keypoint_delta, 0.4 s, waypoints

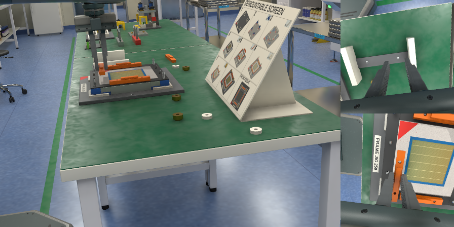R -248 296 1366, 0 100 0, 98 0 18, 17. L -308 255 1801, 0 100 0, -19 0 98, 37. Base. Camera 385, -2 33 94, 100 7 0

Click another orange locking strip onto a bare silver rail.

R478502522516500503483500497 L500500500500500500500500500 B500500500
